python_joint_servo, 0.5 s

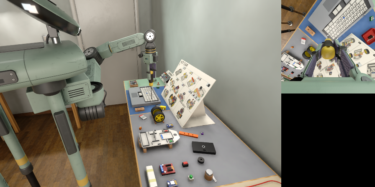R joints -75 115 69 100 61 104 -148, 647 139 207, 0 1 -100, 91 42 0, 31. Torso joints 615. Base. Camera 125 -665 555, 43 79 -44, 86 -50 -5
arm.servo_j([-1.308, 2.007, 1.207, 1.742, 1.068, 1.822, -2.579])
arm.gripper.move(0.031)
torso.move(0.615)
base.move(0.000, 0.000, 0.000)

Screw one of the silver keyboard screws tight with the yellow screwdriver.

arm.servo_j([-1.308, 2.001, 1.212, 1.749, 1.070, 1.817, -2.616])
arm.gripper.move(0.022)
torso.move(0.616)
